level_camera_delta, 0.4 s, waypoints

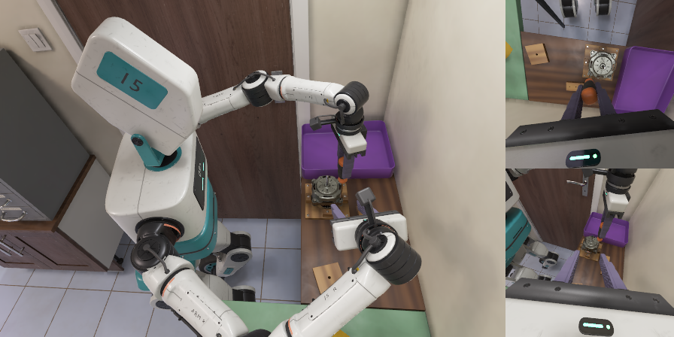R 125 646 409, -7 64 77, 100 0 8, 50. L 159 739 602, 0 100 0, -17 0 99, 29. Base. Camera 970, -11 75 65, 99 15 0

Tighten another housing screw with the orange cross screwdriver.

R500500500500500500500 L500493500500440500471 B500500500
